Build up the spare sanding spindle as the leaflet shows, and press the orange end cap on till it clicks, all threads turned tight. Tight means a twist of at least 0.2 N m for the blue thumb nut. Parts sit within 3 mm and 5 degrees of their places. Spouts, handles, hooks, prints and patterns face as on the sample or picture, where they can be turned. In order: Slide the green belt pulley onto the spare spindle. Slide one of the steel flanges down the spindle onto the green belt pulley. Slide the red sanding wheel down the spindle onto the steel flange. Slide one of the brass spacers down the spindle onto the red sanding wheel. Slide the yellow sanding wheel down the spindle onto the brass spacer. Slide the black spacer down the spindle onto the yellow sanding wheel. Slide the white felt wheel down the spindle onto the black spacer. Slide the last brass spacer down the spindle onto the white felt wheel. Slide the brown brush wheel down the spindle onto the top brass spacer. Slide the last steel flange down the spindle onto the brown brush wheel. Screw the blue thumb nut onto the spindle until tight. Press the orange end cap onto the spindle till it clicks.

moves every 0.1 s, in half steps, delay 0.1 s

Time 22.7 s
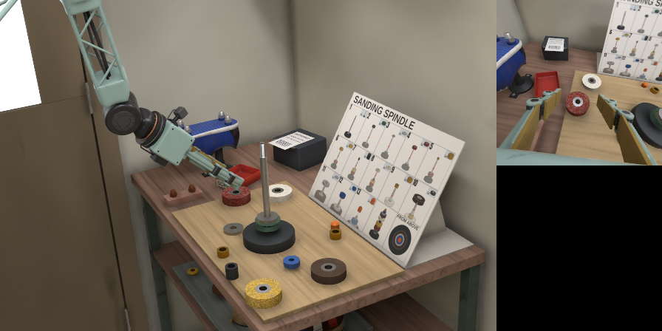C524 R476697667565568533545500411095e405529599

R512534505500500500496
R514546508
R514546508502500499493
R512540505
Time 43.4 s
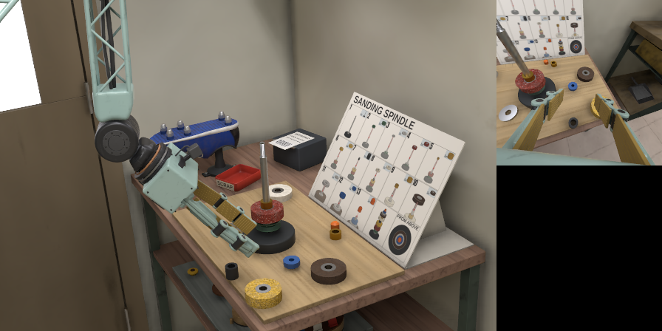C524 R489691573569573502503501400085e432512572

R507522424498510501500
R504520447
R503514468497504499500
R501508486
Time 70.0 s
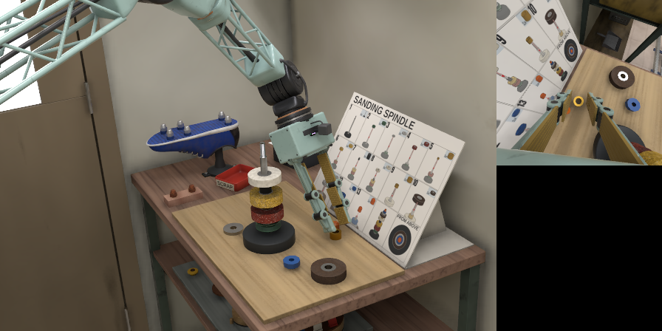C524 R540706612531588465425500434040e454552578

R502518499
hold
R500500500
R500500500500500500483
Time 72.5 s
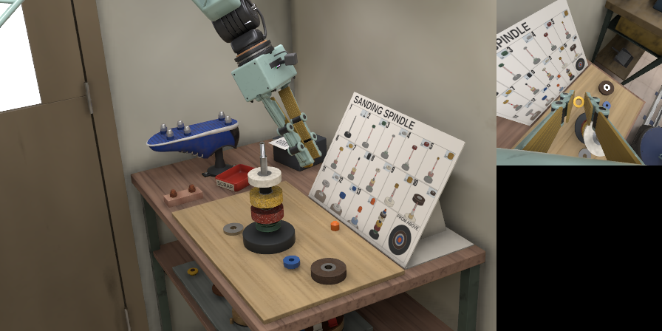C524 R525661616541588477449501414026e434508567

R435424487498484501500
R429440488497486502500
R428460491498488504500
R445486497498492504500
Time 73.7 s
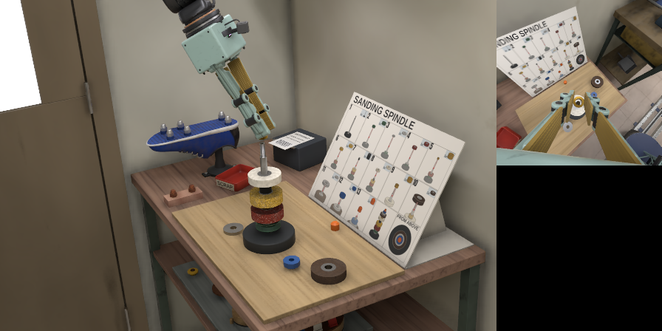C524 R502644613544589484466500406026e416487558

R500538500
R500540500502498499500
R500542500
R500548500
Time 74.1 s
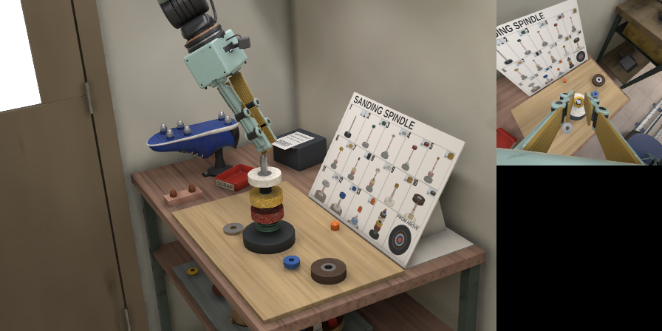C524 R502653613544588484466500406026e419491562

R500556500500500500500
R500548500
R500532500500500500516
R500516500
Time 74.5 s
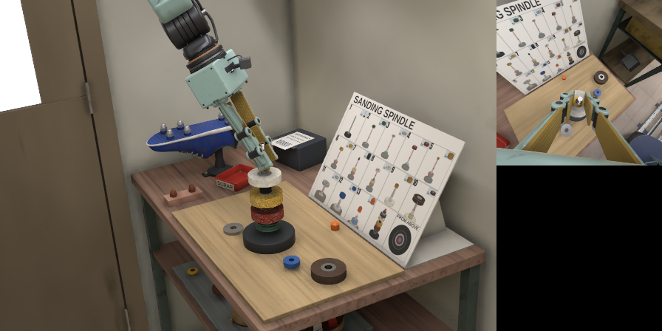C524 R502664613545588484467500406026e421497566

hold
hold
hold
hold
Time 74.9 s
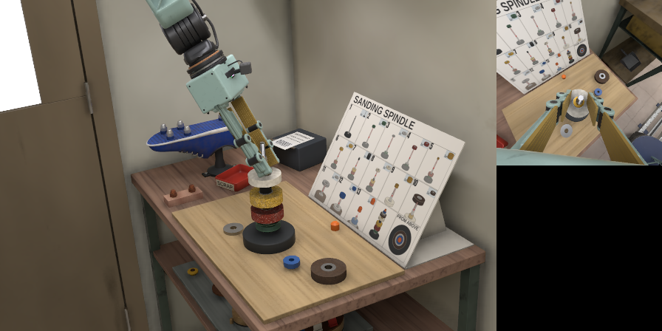C524 R502666613544588484467500406042e422499567

hold
R492484502
R484466505
R473440509499500498500
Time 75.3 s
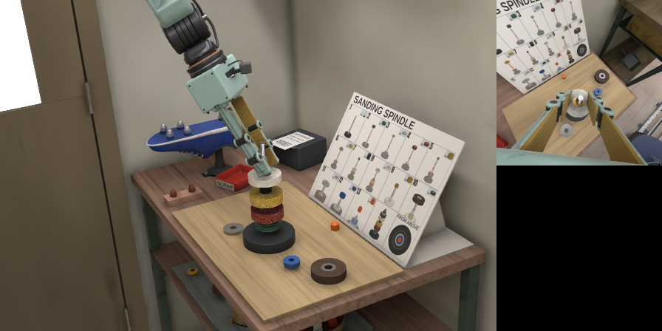C524 R502665614544588484466500406042e422498567

R472424511498498497500
R484412505497498495500
R501416490497498495500
R528446472497498495500
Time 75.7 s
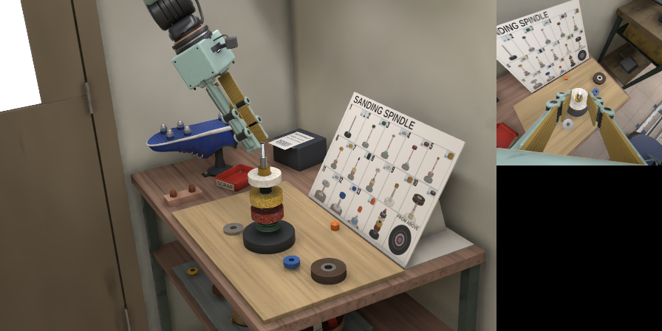C524 R497649615547587485468501405042e413488562

R547480457496496493500
R558520444497496490500
R558548437497496490507
R552566433496496489500
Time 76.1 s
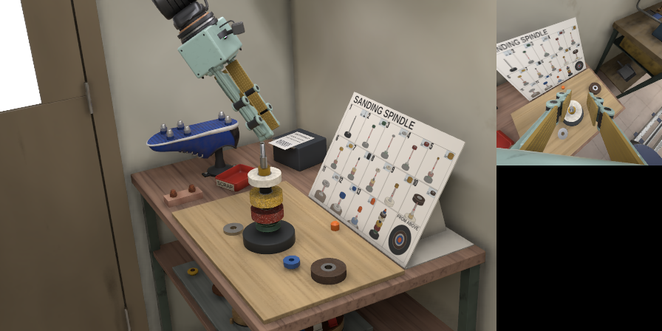C524 R505643607551584484470500404042e415484556

R544574436496496489520
R534578439497494488500
R530584439497494488516
R528586440497494488500
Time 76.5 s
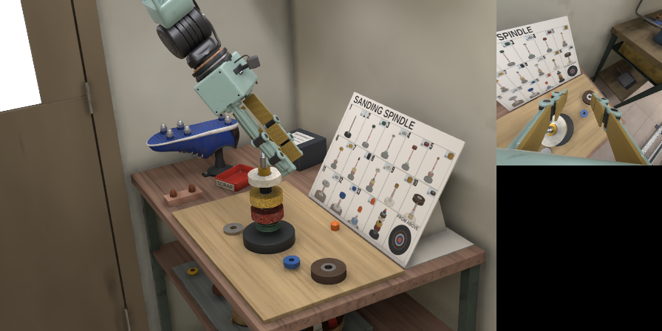C524 R515658593558580484474500403062e425492557

R525588444496496489518
R525592447496496489500
R524594454498496489508
R524590461499496491500
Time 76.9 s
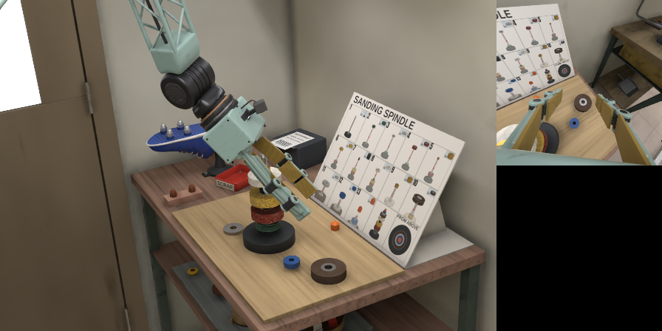C524 R521677581565575485477500403089e437504561

R523582473498496492500
R517564486
R512542493500498496500
R505520497
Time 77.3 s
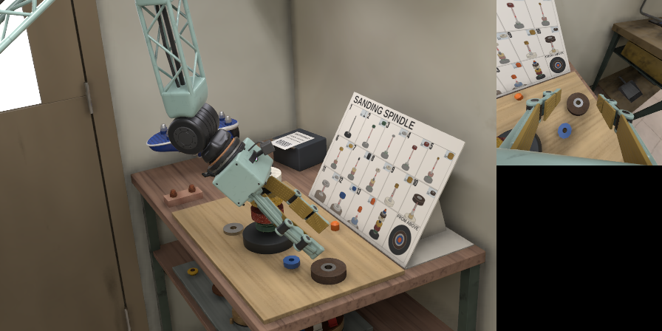C524 R526694574569571486480500402095e447520565

hold
hold
hold
R506516499
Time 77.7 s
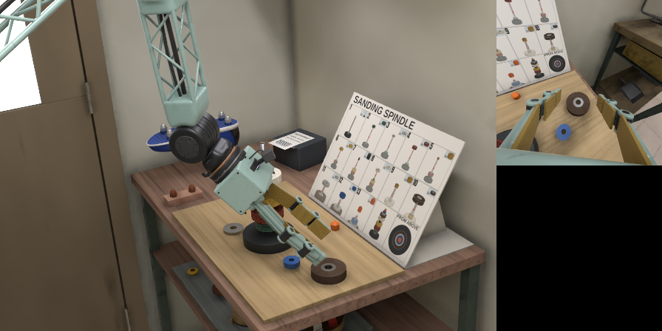C524 R527697574570570486480500402095e448523566

R511532496500500500497
R514546496
R514546496500500500493
R512542497
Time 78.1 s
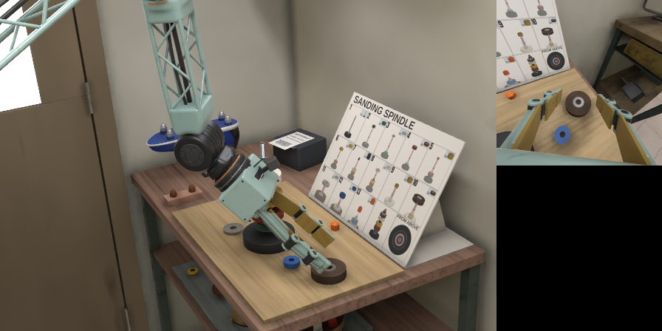C524 R529703573570570486480500402092e452528567

R511534498
R504518500
hold
hold
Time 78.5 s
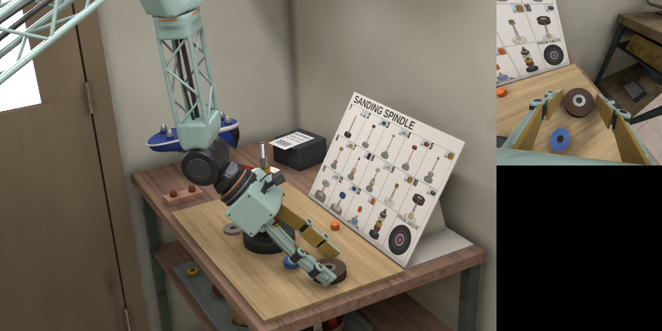C524 R531710573570570486480500402088e455535568

R499500498500500500483
hold
hold
hold
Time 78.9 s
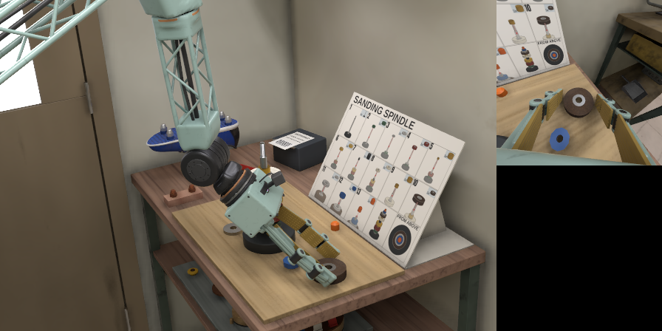C524 R531710573570570486480500402084e455535568

hold
hold
R500500500500500500496
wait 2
R500484500
R499464503
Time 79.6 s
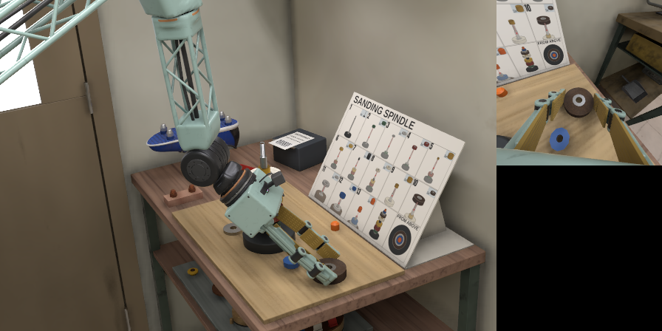C524 R531710573570570486480500402074e455535568

R493440508501498502500
R488422516500496500500
R483410523498494501500
R478408531498494501500
